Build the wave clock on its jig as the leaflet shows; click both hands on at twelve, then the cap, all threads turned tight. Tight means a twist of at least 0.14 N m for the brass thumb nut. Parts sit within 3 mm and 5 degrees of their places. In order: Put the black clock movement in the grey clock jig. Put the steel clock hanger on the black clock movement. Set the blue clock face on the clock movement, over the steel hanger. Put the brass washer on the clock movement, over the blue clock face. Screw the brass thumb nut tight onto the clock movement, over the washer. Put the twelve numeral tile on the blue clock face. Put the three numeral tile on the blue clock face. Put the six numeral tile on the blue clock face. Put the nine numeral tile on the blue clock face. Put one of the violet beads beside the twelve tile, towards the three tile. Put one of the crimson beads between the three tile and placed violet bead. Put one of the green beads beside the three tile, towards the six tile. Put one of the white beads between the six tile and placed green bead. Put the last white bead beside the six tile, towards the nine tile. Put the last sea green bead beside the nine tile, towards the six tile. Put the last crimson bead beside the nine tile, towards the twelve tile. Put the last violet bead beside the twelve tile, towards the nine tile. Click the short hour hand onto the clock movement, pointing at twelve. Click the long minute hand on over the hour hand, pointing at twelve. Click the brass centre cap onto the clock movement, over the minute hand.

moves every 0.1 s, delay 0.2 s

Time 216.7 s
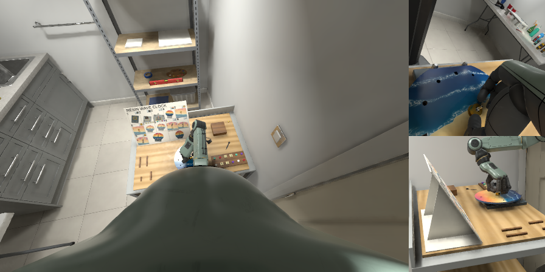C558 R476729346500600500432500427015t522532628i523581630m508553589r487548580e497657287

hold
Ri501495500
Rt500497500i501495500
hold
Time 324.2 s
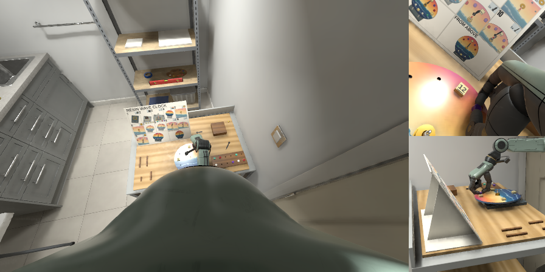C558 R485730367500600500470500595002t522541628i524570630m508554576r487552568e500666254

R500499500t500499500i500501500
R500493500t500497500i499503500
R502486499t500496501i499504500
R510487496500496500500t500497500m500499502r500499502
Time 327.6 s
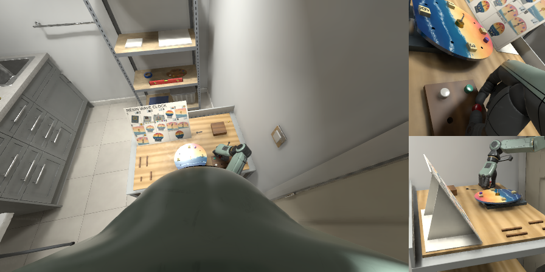C558 R530739350500600500421500561003t522540629i525571631m508553589r487549579e513664264

Rt501507496i501493496
Ri501494496r500500496
Rt500508497i501492496m500500496r500500497
Rt501508497m500500496r500500497
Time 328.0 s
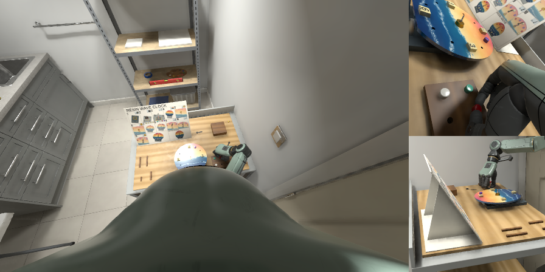C558 R529739350500600500421500561002t523540628i525569630m508553586r487549577e513664264

Rr500500497
Rm500500496r500501497
hold
R500496500m500500496r500501497
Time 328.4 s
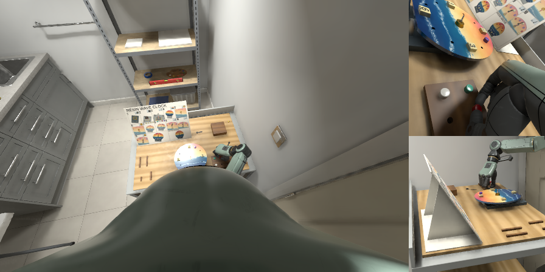C558 R529739350500600500421500561002t522540628i524569630m508553582r487549573e513664264

R500491500
R500488500m500501497r500501497
R500485500
R496477501500499500500
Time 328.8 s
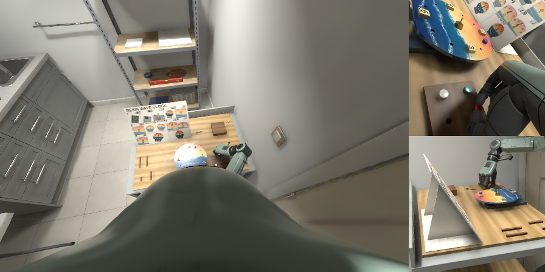C558 R529737350500600500421500561002t522540628i524569630m508553578r487550570e512664263

R489472503500496500500r500501499
R474481507499490500500
R461494511499484500500
R455500514500481500500
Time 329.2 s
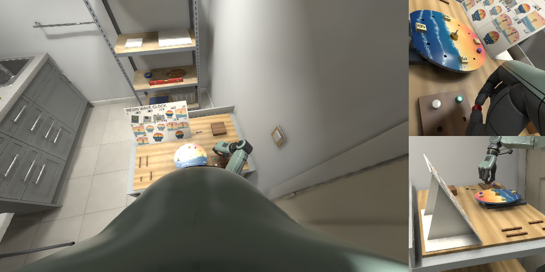C558 R527727350500600501419500559002t522540628i524569630m508554576r487551568e511664263

R454501514500481501500
R455500513500482501500
R458500512500483501500
R466500509500486501500
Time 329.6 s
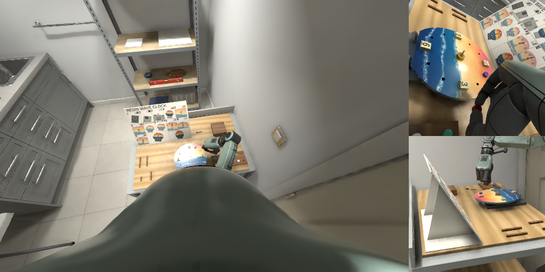C558 R509726356501600500406501535002t522540628i524569630m508554576r487552568e509663269

R476500507500491501500
R488500504500495501500
hold
hold
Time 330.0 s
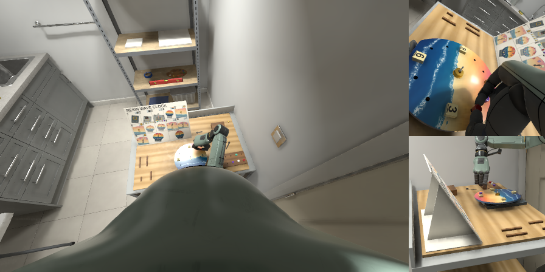C558 R494726360501600499401501515002t522540628i524569630m508554576r487552568e507661277

hold
R500505500
R500509500
R500508500
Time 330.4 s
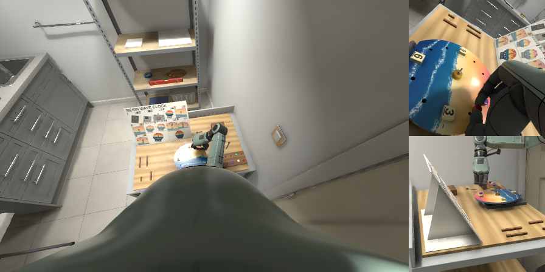C558 R493726361500600500401500513002t522540628i524569630m508554576r487552568e507660278

R501506500
hold
hold
hold
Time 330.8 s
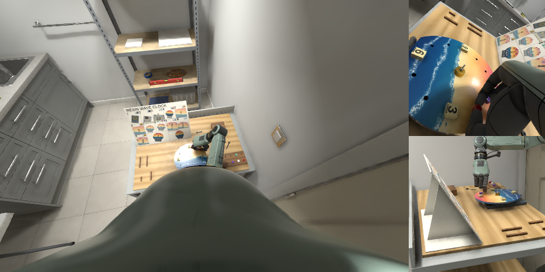C558 R493729360500600500401500513002t522540628i524569630m508554576r487552568e507660278

hold
R500502500t501504499i501496498
R500503500t499500500i500499500
Rt500499500i500501500
hold
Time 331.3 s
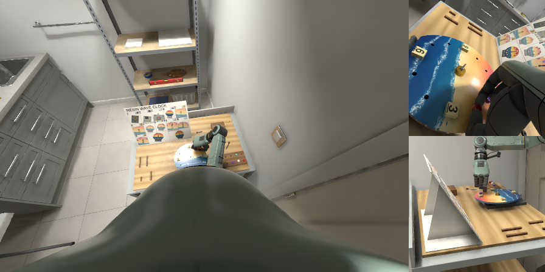C558 R493730360500600500401500513002t522540628i524569630m508554576r487552568e507660278

Rt501499500i500501500
R500499500t500499500i500501500
R500491500t500496500i499504500
R501484499500501500500
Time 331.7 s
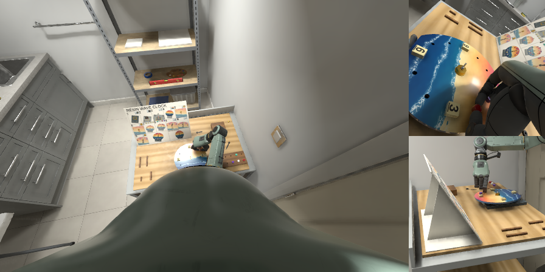C558 R493730360500600500401500513004t522539628i524571630m508554576r487552568e507660278

R508485496500506500500t500498500i499504500m500499503r500499503
R516491492500512500500t500501500i500502500m500500507r500498507
R521496489500516500500m500500507r500497508
R524499488500518500500m500500507r500498508
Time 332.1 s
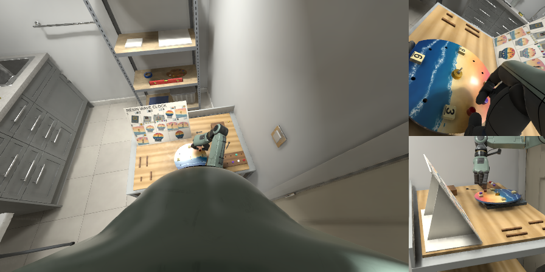C558 R494725360500600500402500517010t522535628i524575631m508554576r487551568e507661276

R524500489500518500500t500501501m500500506r500499505
R524501489500518500500m500499506r500500503
R524501489500518500500r500500502
R524500489500518499500
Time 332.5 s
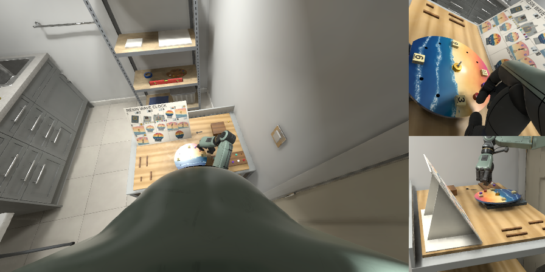C558 R504724355500600500410500543009t522536628i524576631m508553586r487548578e507664265

R523502489500517499500
R521506490500516500500
R515515493500511500500
R507522497500505499500
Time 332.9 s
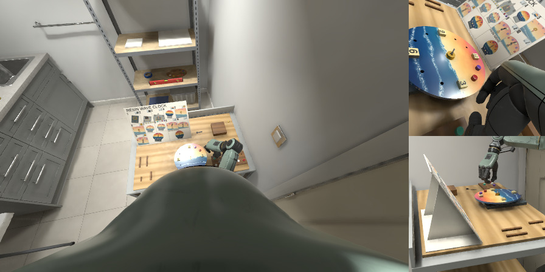C558 R514724351500600500423500564008t522537629i524576631m508552589r487548580e506666256

R502516499500502499500
hold
R500500500
hold
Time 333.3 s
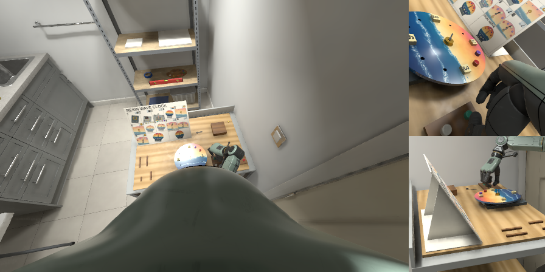C558 R519731348499600500433500574008t522537629i524576631m508552589r487548580e505666253

R500502500
R500510500
R500517500
R500516500
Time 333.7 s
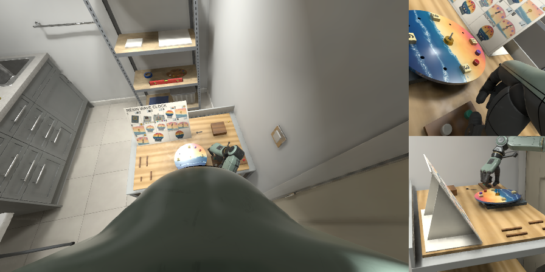C558 R520732348500600500433500574008t522537629i524576631m508552589r487548580e505666253

R500512500
R500506500
hold
R500500500
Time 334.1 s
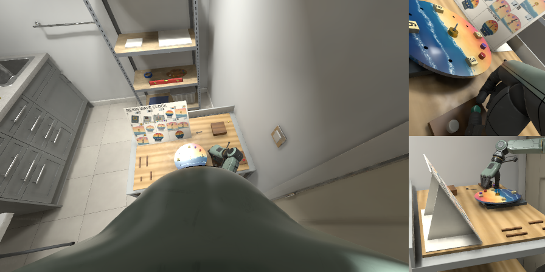C558 R520738348500600500433500574008t522537629i524576631m508552589r487548580e505666253

hold
Rt500501500i500498500
Rt500504500i500495500
hold
Ri501495500
Rt500498500i500499500
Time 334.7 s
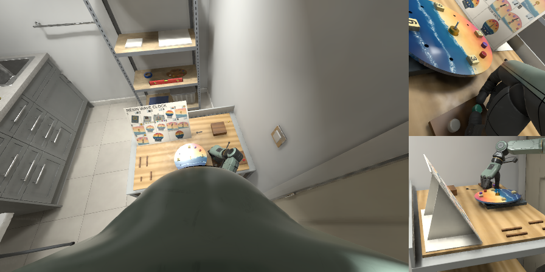C558 R520739348500600500433500574006t522538629i524574631m508552589r487548580e505666254

Rt500501498i500497498m500500499r500500499
Rt501505497i501495497m500500496r500500496
Rt501509496i501493496
Rm500500496r500500496
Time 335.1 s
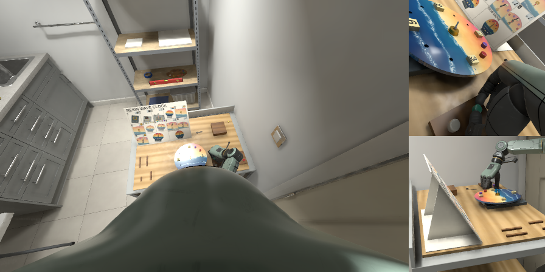C558 R520739348500600500433500574004t522539629i524571631m508552589r487548580e505666254

Rt501508497i502492497m500500496r500500497
Rm500500496r500500497
Rm500500496r500500497
Rm500500496r500501497
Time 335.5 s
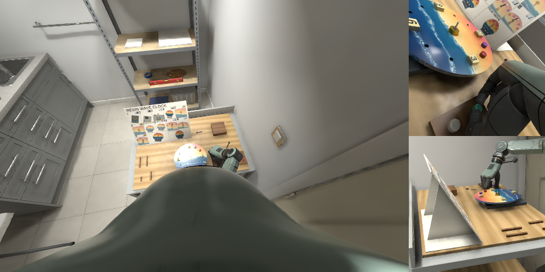C558 R520739348500600500433500574001t523541628i524570630m508552584r487548575e505666254

R500499500
R500496500m500500496r500501497
R500492500
R500490500
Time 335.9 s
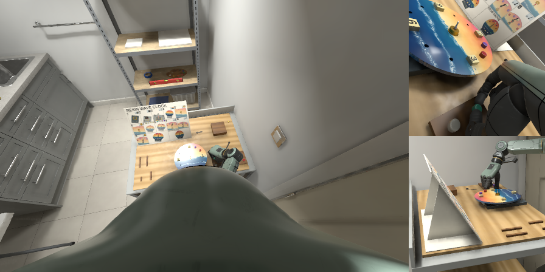C558 R520739348500600500433500574001t523540628i525570630m508552579r487549571e505666253

R500488500i500492496m500502499r500501498
R500480500
R496473499500499500500
R482479493500494500500
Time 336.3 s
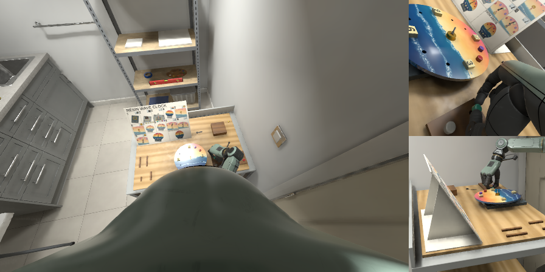C558 R520734348500600500433500574001t523540628i525570630m508553576r487550569e505666253

R467489487499489500500
R460496485499487500500
R461499485500487500500
R469500487500489501500
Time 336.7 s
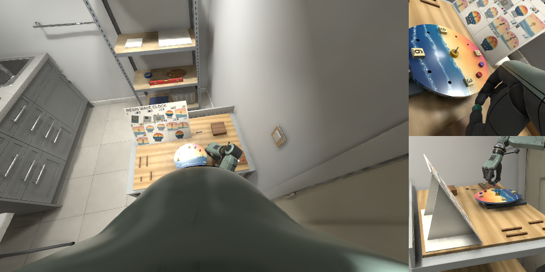C558 R512725345500600500427500568002t523540628i524570630m508554576r487551568e502666249

R478500491500492501500
R488501496500496501500
hold
hold
